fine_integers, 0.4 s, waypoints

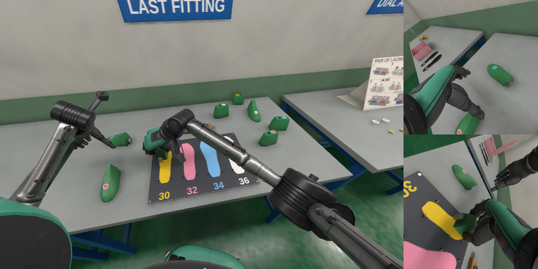R 419 252 934, 37 14 -92, -36 93 0, 38, tips 15 19 124, 21 72 126, 4 72 125, -13 66 122, -28 67 110. L 379 472 980, 21 -1 -98, -7 -100 -1, 96, tips 15 12 123, 21 -106 124, 4 -106 125, -13 -107 122, -28 -104 102. Base. Camera 116 17 1354, 70 15 -69, 19 -98 -1
41926,25228,93396,-4996,26998,971,3826,1505,1876,12438,2054,7249,12555,401,7154,12519,-1266,6557,12157,-2783,6712,10955,37931,47159,97957,31218,-1062,3347,9600,1510,1200,12309,2107,-10568,12423,399,-10621,12529,-1252,-10689,12155,-2812,-10440,10220,0,0,0

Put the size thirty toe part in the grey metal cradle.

41943,25276,92827,-4984,27009,1149,2385,1573,4884,11543,1995,5268,12039,404,6090,12160,-1237,6307,12086,-2774,6699,10953,37904,47118,98015,31217,-1064,3358,9600,1510,1200,12309,2107,-10567,12423,399,-10621,12529,-1252,-10689,12155,-2812,-10440,10220,1,-3,1
